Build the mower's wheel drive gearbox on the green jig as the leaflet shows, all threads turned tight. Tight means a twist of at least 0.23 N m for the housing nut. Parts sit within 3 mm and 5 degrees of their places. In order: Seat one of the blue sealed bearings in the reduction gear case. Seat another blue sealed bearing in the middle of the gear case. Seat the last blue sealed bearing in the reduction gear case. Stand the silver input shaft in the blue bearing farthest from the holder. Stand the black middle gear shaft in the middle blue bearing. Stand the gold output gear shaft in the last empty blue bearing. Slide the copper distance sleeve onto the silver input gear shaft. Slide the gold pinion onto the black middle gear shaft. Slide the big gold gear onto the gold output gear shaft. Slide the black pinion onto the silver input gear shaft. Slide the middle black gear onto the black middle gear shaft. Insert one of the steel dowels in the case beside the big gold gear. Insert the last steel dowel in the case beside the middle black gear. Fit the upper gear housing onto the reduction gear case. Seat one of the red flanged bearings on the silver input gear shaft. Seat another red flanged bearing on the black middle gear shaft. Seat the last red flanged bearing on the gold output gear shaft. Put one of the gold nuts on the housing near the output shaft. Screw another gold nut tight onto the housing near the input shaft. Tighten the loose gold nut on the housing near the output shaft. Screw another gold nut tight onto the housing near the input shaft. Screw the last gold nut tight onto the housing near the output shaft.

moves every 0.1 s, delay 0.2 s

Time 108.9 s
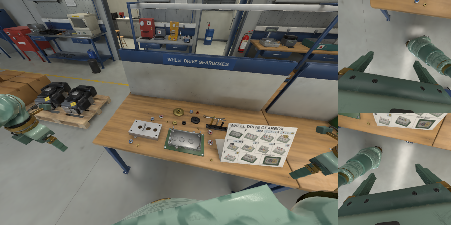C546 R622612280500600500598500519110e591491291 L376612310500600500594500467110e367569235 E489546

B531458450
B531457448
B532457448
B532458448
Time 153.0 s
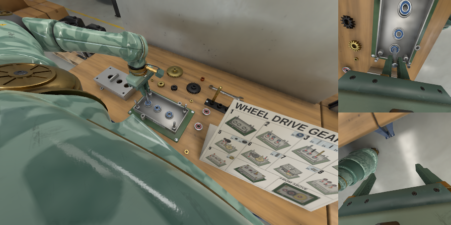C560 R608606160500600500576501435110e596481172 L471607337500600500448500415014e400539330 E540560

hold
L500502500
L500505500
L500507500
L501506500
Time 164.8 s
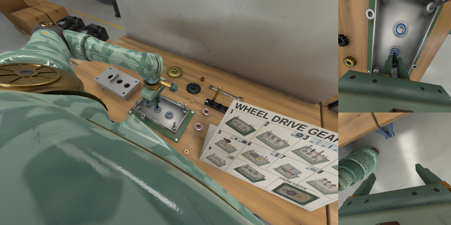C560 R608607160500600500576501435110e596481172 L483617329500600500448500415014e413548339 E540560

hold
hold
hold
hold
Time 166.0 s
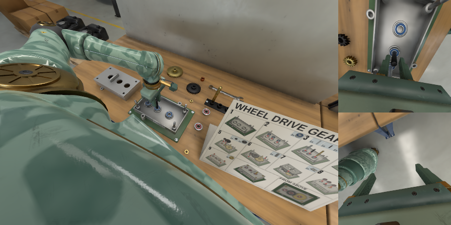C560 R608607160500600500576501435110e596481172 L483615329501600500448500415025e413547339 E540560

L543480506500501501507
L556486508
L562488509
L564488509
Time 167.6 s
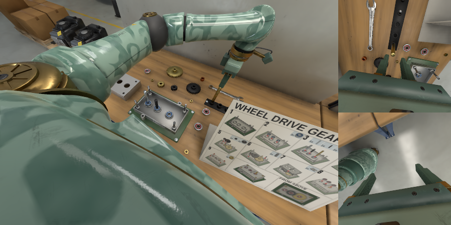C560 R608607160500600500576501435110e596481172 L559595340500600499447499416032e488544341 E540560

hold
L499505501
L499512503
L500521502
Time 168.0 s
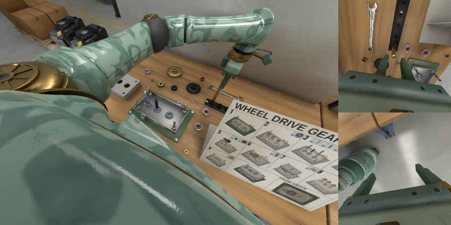C560 R608607160500600500576501435110e596481172 L560596341500600499447500415032e488545341 E540560

L500526501
L500522500
L500515500501500499500
L500507499
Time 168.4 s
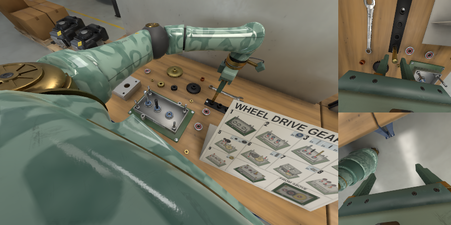C560 R608607160499600500576501435110e596481172 L559605341500600499447499415032e488550340 E540560

hold
hold
L499499500500500500468
hold
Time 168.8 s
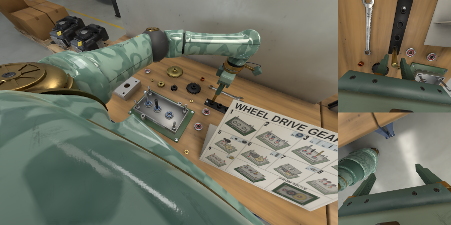C560 R608607160500600500576501435110e596481172 L560608341501600500447501416032e487552340 E540560

hold
L500500500
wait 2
L500493500
L499485500
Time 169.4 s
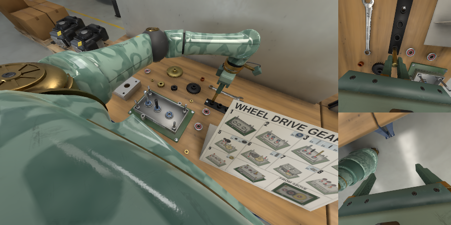C560 R608607160500600500576501435110e596481172 L560608341501600500447501416014e487552340 E540560

L496472500
L488464500
L470466501
L451476501
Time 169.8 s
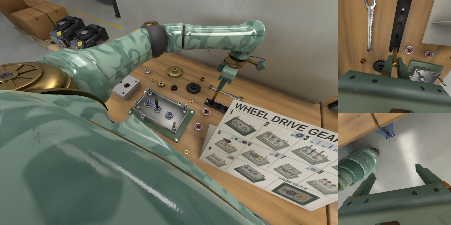C560 R608607160499600500576501435110e596481172 L558600341501600500447501415014e487549341 E540560

L438488500500499501500
L434497496500499501500
L435501487e440503507
L436502478e442503502
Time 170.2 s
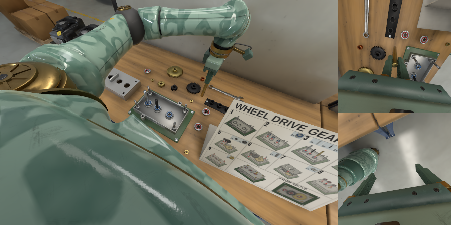C560 R608607160499600500576501435110e596481172 L539592341501600501447501415014e470542348 E540560

L440502469e447498499
L445502463
L453503463499499501500
L462504468
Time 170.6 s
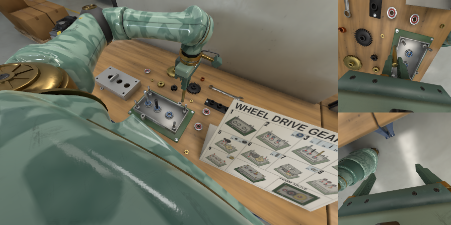C560 R608606160499600500576501435110e596481172 L513592331501600501447502415014e446542350 E540560

L475507478
L487508488500500500500
L495506494
hold
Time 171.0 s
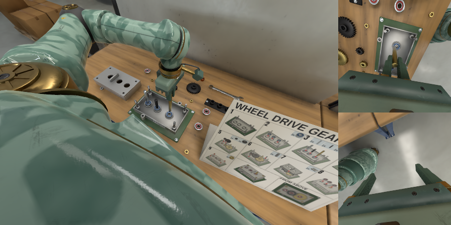C560 R608606160500600500576501435110e596481173 L500595320501600501448501415014e434542348 E540560

hold
hold
L500502500499500500500
L500506500
L500508499
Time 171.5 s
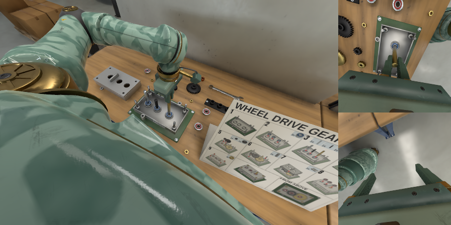C560 R608606160500600500576501435110e596481172 L499596319501600501448501415014e433543347 E540560

L500507499
L500507499
L500506500
L499504500
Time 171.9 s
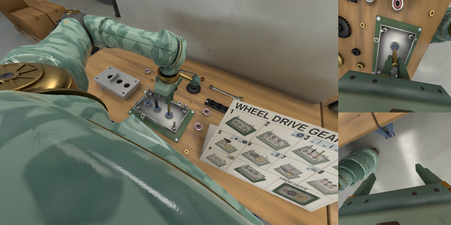C560 R608606160500600500576501435110e596481172 L499599319501600500448500415014e433544347 E540560

hold
hold
hold
L500502500
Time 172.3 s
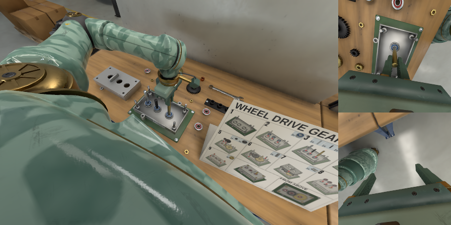C560 R608606160500600500576501435110e596481172 L499601319501600500448500415014e432546347 E540560

L500505500
L500507500
L500506500
L500503500
L499501500
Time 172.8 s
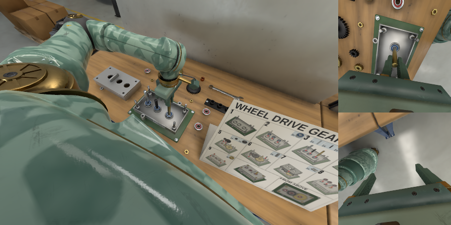C560 R608606160500600500576501435110e596481172 L499603319501600500448500415014e432547347 E540560

hold
hold
L500501500500500501511
hold
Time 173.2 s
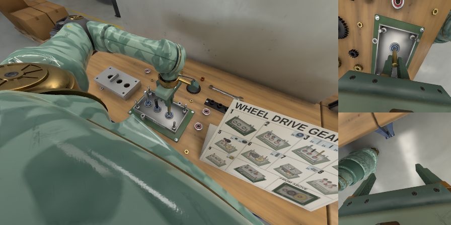C560 R608606160500600500576501435110e596481173 L499604319501600500448500415014e432547347 E540560

hold
hold
hold
hold
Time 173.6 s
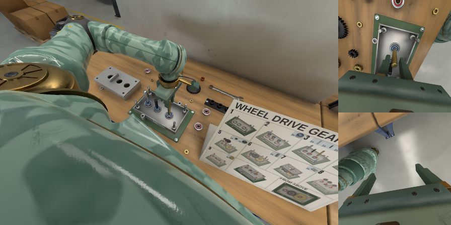C560 R608606160499600500576501435110e596481172 L499604319500600500448500415025e433547347 E540560

hold
L499494500
L499486500
L501474502500502500500
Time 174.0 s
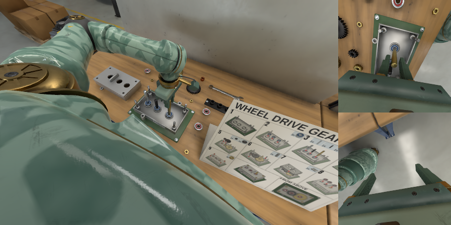C560 R608606160500600500576501435110e596481172 L499604319500600500448500415025e433547347 E540560

L504468506501505501500
L514475519502510503500
L525489532503514505518
L534505542505520506500
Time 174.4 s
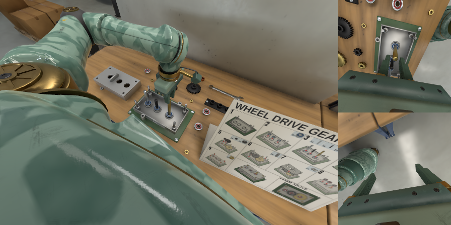C560 R608606160500600500576501435110e596481173 L500595321500600500445500416025e434542348 E540560

L538516548506525506500
L539522550508528506500
L539524551509530505500e536528497
L539525550510531504500
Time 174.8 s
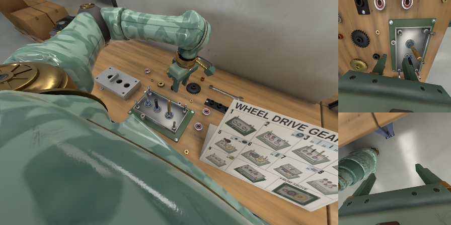C560 R608606160500600500576501435110e596481172 L512595336493600507425499434043e447543350 E540560

L540525550511531503500
L540525551512531502500
L541525551512530500500
L541525549511528499500
